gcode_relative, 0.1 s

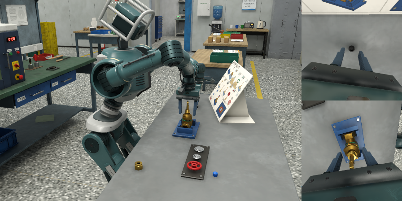R 357 1 919, 0 0 -100, -100 2 0, 61. L 361 346 861, -1 0 -100, 0 -100 0, 42. Base. Camera 557 -1316 1434, -27 91 -32, 96 28 -1

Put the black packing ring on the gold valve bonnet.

T1 G91 G1 X0.0 Y-0.1 Z-1.7 A0.1 B0.3 C12.6 S60.9
